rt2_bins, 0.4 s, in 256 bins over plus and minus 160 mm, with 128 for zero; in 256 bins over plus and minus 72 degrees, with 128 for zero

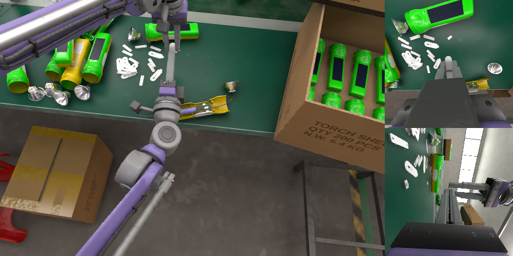R 478 575 80, 26 96 1, 0 0 100, 1. L 486 603 91, 0 0 -100, 97 -26 0, 16. Camera 412 106 677, 11 39 -91, 97 -23 2

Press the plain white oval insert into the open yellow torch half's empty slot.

0 128 128 128 128 130 128 254 128 128 128 128 128 128 166
